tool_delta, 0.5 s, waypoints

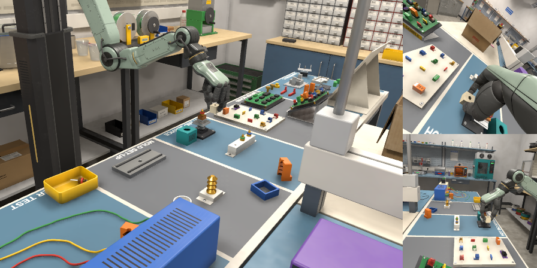R 76 449 1235, 0 100 0, 82 0 -57, 8, tips 19 38 147, 21 75 149, 9 54 76, -13 52 67. Camera 1412, 3 41 91, 100 -6 0

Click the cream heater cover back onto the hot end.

R433498457500500504492t506543479i509458478m500500500r500500500
